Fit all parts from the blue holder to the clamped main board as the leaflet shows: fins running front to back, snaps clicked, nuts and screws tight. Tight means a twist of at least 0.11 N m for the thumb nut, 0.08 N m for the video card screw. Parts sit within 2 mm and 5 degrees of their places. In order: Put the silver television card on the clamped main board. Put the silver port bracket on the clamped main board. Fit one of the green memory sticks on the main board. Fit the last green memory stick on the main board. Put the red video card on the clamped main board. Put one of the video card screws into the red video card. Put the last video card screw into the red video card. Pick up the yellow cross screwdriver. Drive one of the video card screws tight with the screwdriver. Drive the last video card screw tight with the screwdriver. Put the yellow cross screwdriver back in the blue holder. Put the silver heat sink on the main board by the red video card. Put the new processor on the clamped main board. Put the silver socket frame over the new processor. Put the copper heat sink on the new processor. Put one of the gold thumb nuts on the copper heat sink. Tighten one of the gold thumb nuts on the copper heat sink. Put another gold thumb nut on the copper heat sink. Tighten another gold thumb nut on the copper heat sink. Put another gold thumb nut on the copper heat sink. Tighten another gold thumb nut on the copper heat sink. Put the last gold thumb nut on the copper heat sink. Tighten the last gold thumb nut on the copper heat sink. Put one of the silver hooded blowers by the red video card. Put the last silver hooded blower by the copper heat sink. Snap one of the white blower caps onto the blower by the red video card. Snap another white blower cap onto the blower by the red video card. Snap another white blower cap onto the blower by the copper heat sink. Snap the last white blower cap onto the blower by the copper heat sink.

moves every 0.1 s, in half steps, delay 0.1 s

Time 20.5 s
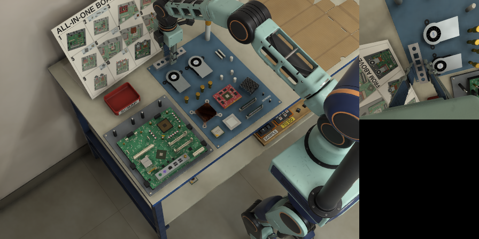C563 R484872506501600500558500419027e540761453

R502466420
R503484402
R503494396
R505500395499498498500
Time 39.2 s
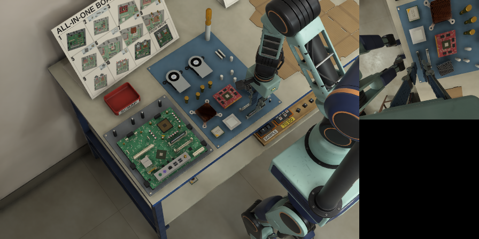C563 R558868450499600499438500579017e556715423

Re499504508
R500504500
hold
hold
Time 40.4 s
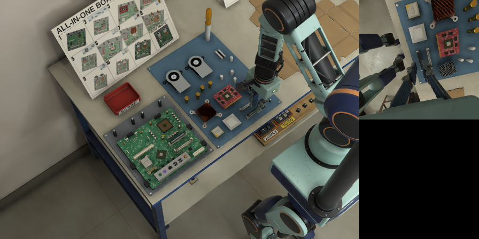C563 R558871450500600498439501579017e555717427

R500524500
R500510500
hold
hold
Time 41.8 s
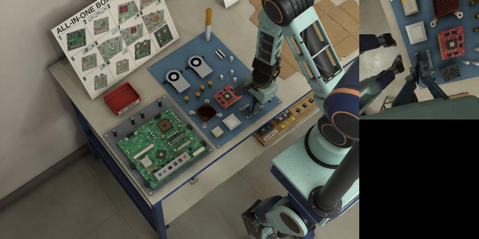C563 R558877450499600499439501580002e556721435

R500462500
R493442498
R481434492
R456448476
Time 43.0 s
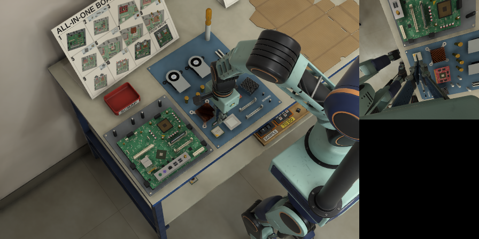C563 R524861432501600499440502580002e543717391

R407500448
R415504452
R425510459
R451522472
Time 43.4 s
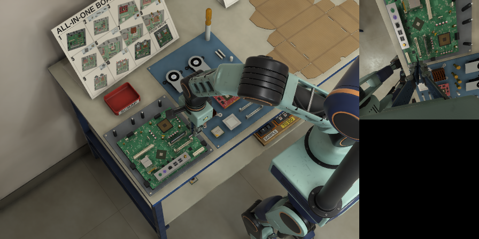C563 R504861421501600499440501580002e537722380

R473530485
R488526494
R496516498
R500508500
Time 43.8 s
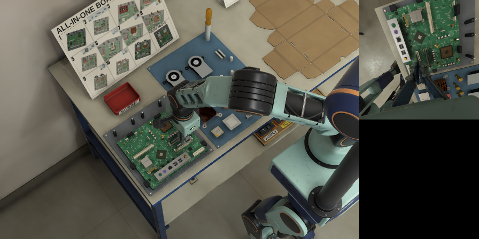C563 R496867417501600499440501580002e533728378

hold
R501502502
hold
hold
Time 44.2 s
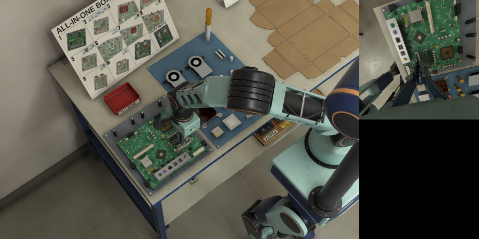C563 R496868417501600499440501580002e532728378

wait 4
R500502500500498500500
R498504501
R498506501
R500508500
hold
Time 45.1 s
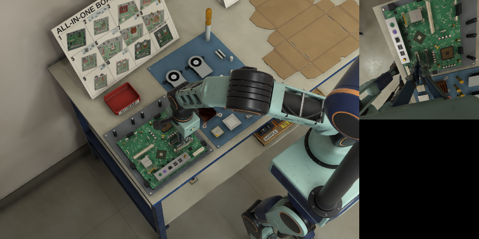C563 R496869417501600499439501579002e532729379

R499502498
hold
hold
R500500500
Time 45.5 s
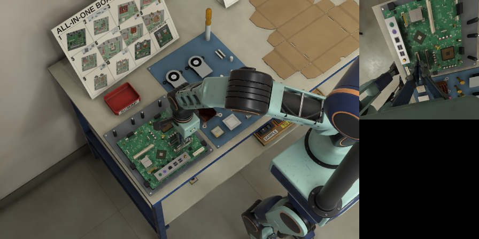C563 R496869417501600499439501579002e531729379

R500502500
R500504500
R500506500
R500506500
R500506500
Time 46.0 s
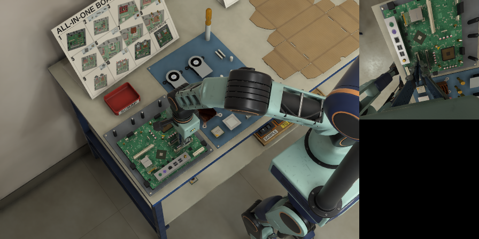C563 R496870417501600499439501579002e531730379

R502508499
R502510499
R502514499500500497500
R502518499
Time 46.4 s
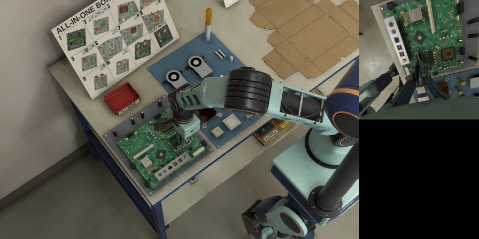C563 R496870417500600499439501579002e531730380

R502522499
R503516500
R503518500
R503520500
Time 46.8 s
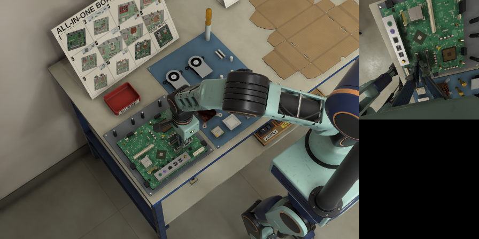C563 R496872417501600499439501579002e530731379

R502516499
hold
hold
R502508499e498506494
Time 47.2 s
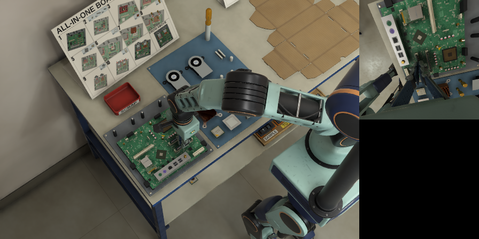C563 R496873417501600499439501579002e529732380

R502500499500500500510e501502492
R502498499500500500507e501500494
Re499500498
hold
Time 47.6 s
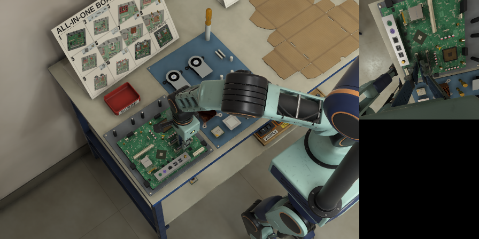C563 R496873417501600499439501579013e529732379

R500498500
R501484502
R502470506500496500500
R514466522500482500500
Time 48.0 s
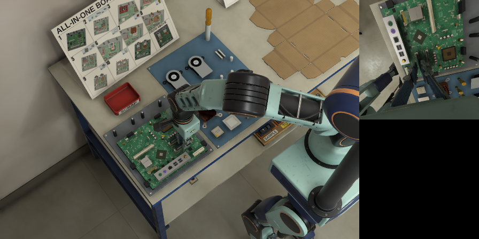C563 R496870417501600499439501579013e530731378

R530472542502464499540
R544486564502446499540
R554496580500434500540
R559500586500428500540
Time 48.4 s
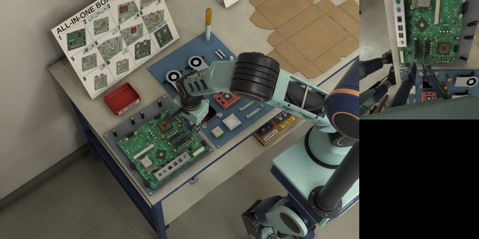C563 R504866428501600500417501555025e534725386

R560500588500426500540
R559500586500426500540
R559500586500426500527
R559500586499426498500
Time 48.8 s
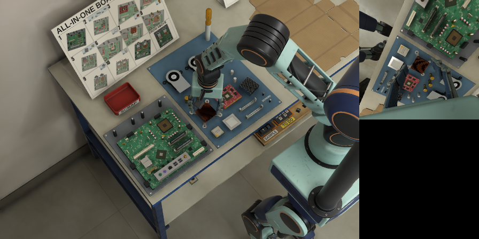C563 R517866447500600499400500503081e540721407

R559500586500428500500
R555504578500434500500
R548510569500440500500
R533522546500458500500
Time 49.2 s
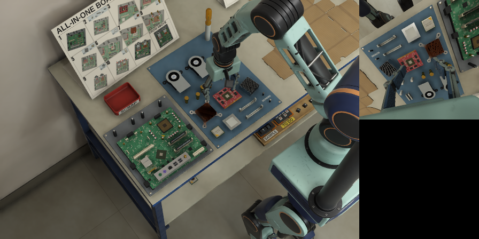C563 R529866465500600499412499452086e549720425

R517530522502480499500
R506526511502492499500
R501516504
R501508502
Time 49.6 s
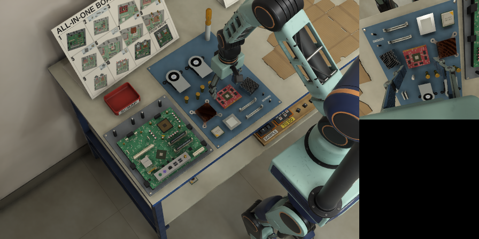C563 R532872470500600499421499439086e551724434

hold
R500502497
hold
R500500500
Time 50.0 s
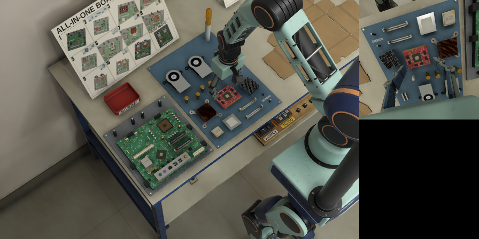C563 R532872469500600499421499439086e551725435

hold
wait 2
R503518500
R504536502
R504536502
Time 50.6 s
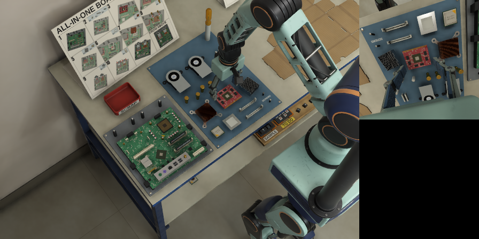C563 R533875470500600499421499439086e551726435

R501522502
R500510500
R500504500
hold
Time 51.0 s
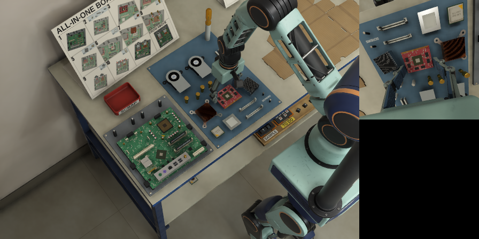C563 R533879470500600499421499439086e549730439

R500500500500500500486
hold
hold
hold
hold
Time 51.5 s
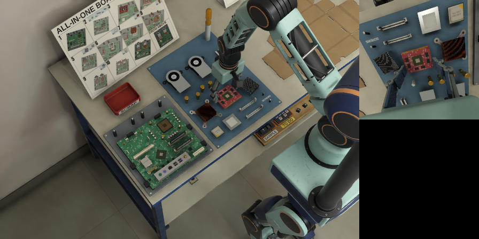C563 R533879470500600499421499439081e549730439

hold
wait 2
R500482500
R497462500e502476470
R494444495e507464457
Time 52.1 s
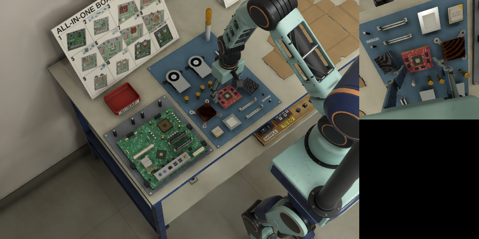C563 R533878470500600499421499439081e550729438

R483436488e508462451
R458448475e493472448
R431470460e474490450
R414488450e463504448
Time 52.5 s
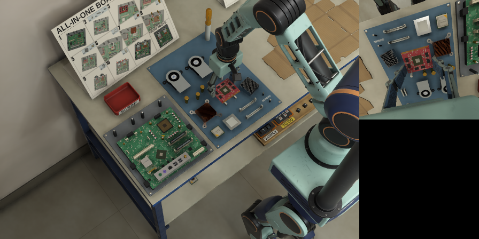C563 R529866467500600499421499439081e550721428

R411498447502500499500e459512453
R410502446e461516457
R411500447e463518458
R410500446
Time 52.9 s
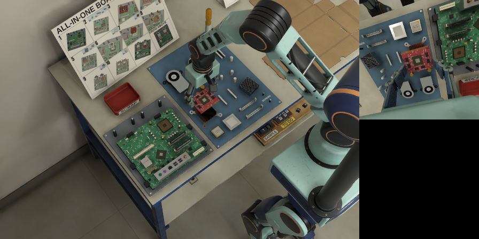C563 R509864456501600500420501439081e542723417

R410500446
R409502444
R410500446
R410500446
